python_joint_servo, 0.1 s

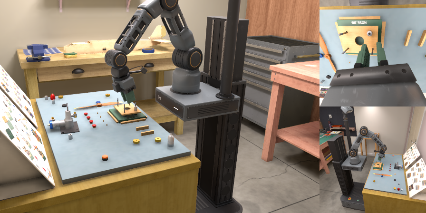R joints -14 24 115 1 59 4, 399 88 118, -31 -5 -95, -16 99 0, 21. Torso joints 532. Base. Camera 852 1285 550, -42 -84 -34, -90 44 2
arm.servo_j([-0.243, 0.422, 2.003, 0.025, 1.036, 0.063])
arm.gripper.move(0.021)
torso.move(0.532)
base.move(0.000, 0.000, 0.000)

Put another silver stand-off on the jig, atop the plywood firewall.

arm.servo_j([-0.252, 0.510, 1.830, 0.021, 1.068, 0.075])
arm.gripper.move(0.028)
base.move(0.000, 0.000, 0.001)
